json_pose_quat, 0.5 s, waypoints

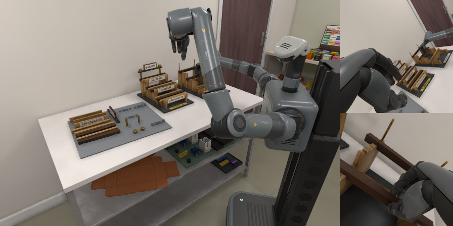R 552 -766 113, 17 -3 -99, 81 -57 16, 11, tips 17 33 124, 25 61 124, 6 61 124, -14 61 121. L 508 127 508, 5 -39 -92, -28 88 -39, 29, tips 17 -24 123, 26 -70 125, 6 -70 124, -15 -70 121. Base. Camera 331 1016 728, 23 -85 -48, -97 -24 -3
{"right": {"position": [0.552, -0.766, 0.113], "rotation": [0.054, 0.882, 0.463, 0.067], "gripper": 0.011, "thumb": [0.017, 0.033, 0.124], "index": [0.025, 0.061, 0.124], "middle": [0.006, 0.061, 0.124], "ring": [-0.014, 0.061, 0.121]}, "left": {"position": [0.508, 0.127, 0.508], "rotation": [0.005, 0.144, -0.969, 0.202], "gripper": 0.029, "thumb": [0.017, -0.024, 0.123], "index": [0.026, -0.070, 0.125], "middle": [0.006, -0.070, 0.124], "ring": [-0.015, -0.070, 0.121]}, "base": [0.000, 0.000, 0.000]}

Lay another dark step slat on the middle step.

{"right": {"rotation": [0.053, 0.882, 0.463, 0.067], "gripper": 0.016, "thumb": [0.017, 0.031, 0.124], "index": [0.025, 0.064, 0.125], "middle": [0.006, 0.064, 0.124], "ring": [-0.014, 0.063, 0.121]}, "left": {"rotation": [0.007, 0.145, -0.969, 0.201], "index": [0.025, -0.069, 0.125], "ring": [-0.014, -0.071, 0.121]}}
